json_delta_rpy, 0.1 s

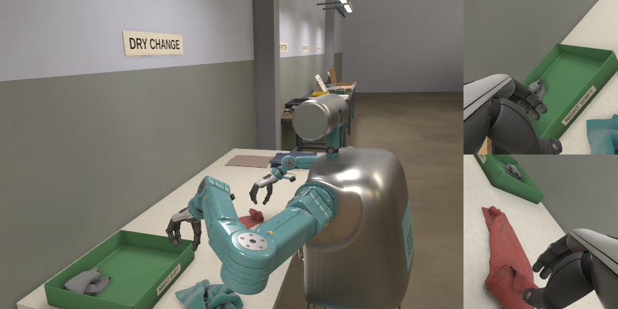R 506 -312 888, 16 14 -98, 74 64 21, 26, tips 15 26 124, 21 67 125, 4 67 126. L 418 337 1021, 8 -1 -100, -100 0 -8, 43, tips 15 -18 124, 21 -75 125, 4 -76 126. Base. Camera -203 1063 1539, 51 -82 -26, -86 -51 -5

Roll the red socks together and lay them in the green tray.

{"right": {"position": {"x": -0.7, "y": -0.3, "z": 0.0}, "middle": {"middle_x": 0.0, "middle_y": 1.0, "middle_z": 0.0}}}
